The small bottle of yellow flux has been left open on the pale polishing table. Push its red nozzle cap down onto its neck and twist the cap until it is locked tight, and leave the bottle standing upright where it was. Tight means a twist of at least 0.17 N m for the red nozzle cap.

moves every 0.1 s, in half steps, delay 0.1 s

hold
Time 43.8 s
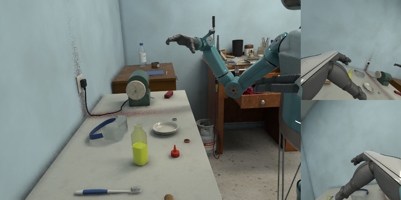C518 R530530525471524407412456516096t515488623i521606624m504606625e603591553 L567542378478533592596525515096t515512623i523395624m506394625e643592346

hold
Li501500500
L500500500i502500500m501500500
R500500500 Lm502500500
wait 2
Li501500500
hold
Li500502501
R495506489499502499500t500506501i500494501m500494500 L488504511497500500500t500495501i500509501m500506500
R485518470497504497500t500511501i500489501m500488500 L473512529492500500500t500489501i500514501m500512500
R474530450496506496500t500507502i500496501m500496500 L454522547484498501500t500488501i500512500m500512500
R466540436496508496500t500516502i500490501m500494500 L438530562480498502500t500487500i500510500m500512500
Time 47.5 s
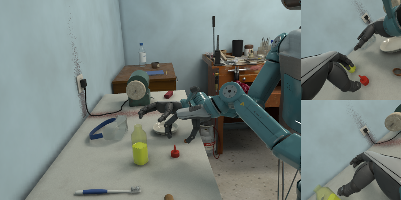C518 R491585458435516425424497565080t515499625i521594626m504594625e604601507 L515595432467594509593534488050t515486624i524421625m506421625e589586367

L483516505493500476500t501492500i500503500m500503500
L481522507492500472500t500499500i500501500m500500501
R499500499 L483532505494498470500t500495500i500503500m500503500
L484540504494498470500t500502500i500501500m500501500
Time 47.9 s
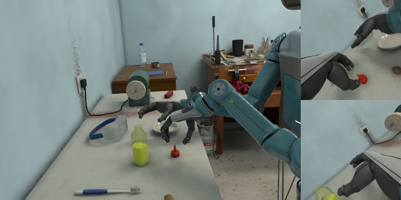C518 R491585459435516425424496565080t515499625i521594626m504594625e604601507 L512598433482598505597519487042t515480624i524423625m506424625e584583372

L489546503493500476500
L493546501496500484500t500498500i500502500m500502500
L499540501499500493500t500496500i500505500m500505500
L500526500
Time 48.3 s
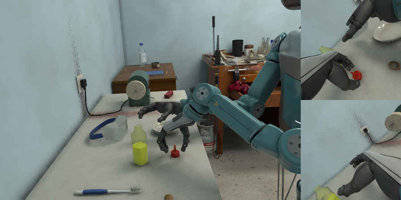C518 R491585458435516425424497565080t515499625i521594626m504594625e604601506 L510607433499600501599501487041t515481624i524425625m506425625e581582377

L500512500t500496500i500504500m500505500
L500504500t500496500i500504500m500505500
Li500504500m500505500
L499504499499500499500t500495500i500504500m500505500
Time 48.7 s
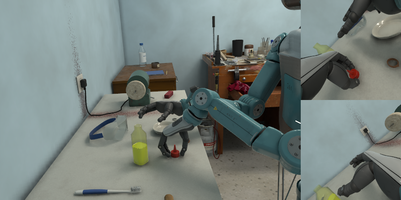C518 R491585458435516425424496565080t515499625i521594626m504594625e604601507 L510610434500600501599500487031t515477624i524431625m506432625e581583378

Lt500495500i500505500m500505500
Lt500494500i500505500m500505500
R500500500 Lt500499500i500502500m501500500
Lt500493498m500501499
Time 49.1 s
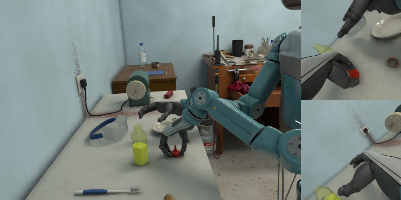C518 R491585458435516425424496565080t515499625i521594626m504594625e604601507 L510610434501600500599499487025t515476625i524435626m506437626e581583378

Lt500488497i499503499m500504498
Rt500504500i500496500m500495500 L501494499501498504500t501484496i499505498m499506497
L501478499503494509500
Rt500504500i500496500m500495500 L499448499505488514500i499507498m500507498
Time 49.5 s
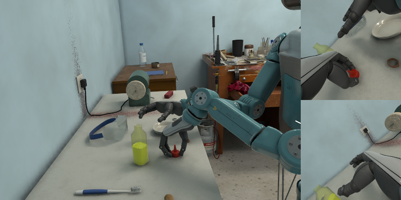C518 R491585458435516425424496565078t515500625i521593626m504593625e604601507 L510610433500600501599500488023t515474624i524435625m506437625e581583378

Rt500504500i500496500m500497500 L494420497508482520500t501491498i499506499m500504499
Ri500498500m500499500 L486404494511476523500e486480497
Rt500510500i500494500m500496500 L479404493511474523500m500505498
Rt500501500i500499500m500499500 L469410491511472520500
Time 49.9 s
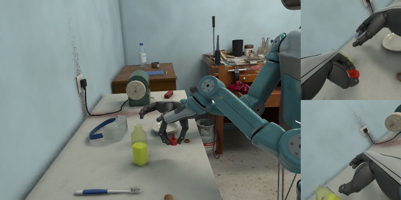C518 R491585458435516425424496565068t515505625i521588626m504588625e604601507 L509596433487599505599513500023t515474624i524435626m506437625e580581377

Rt500506500i500495500m500497500 L461418491510470519500
R502504493t500497500i500502500m500501500 L452430488508468514500
R505510479e502500493 L444440485508466509500
R507522455e497496486 L438456485508464503500
